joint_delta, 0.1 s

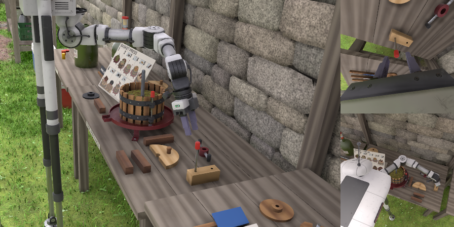R joints 25 93 96 80 102 72 125, 541 -601 208, 21 -28 -94, 80 60 0, 45. Torso joints 670. Base. Camera -80 -1668 794, 41 82 -40, 91 -42 7

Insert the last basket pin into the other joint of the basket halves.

R522494503465503492511500 B500500500
